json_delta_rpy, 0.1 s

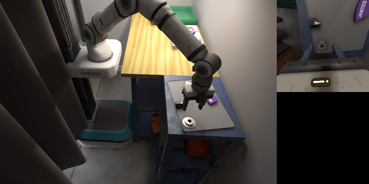R 569 -432 945, 0 0 -100, 99 16 0, 60. Base. Camera 365 -912 1517, -5 70 -72, 100 6 0

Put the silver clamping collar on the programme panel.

{"arm": {"position": {"x": -0.5, "y": -6.6, "z": -8.2}, "rotation": {"roll": 0.4, "pitch": 0.0, "yaw": 0.6}}}
